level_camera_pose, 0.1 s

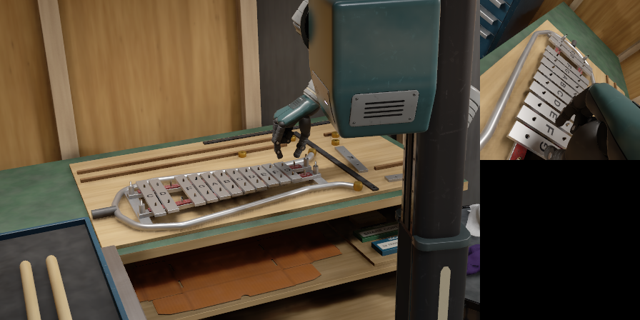R 86 605 1575, -13 99 1, -94 -12 -33, 16, tips 15 25 124, 15 69 125, 6 43 74, -10 40 66, -22 39 59. Base. Camera 692, -2 37 93, 100 5 0
R521651644487599501406488467016t500500500i500500500m500500500r500500500l500500500 B500500500

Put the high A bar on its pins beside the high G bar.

R521650643487599501406488467016i500499500
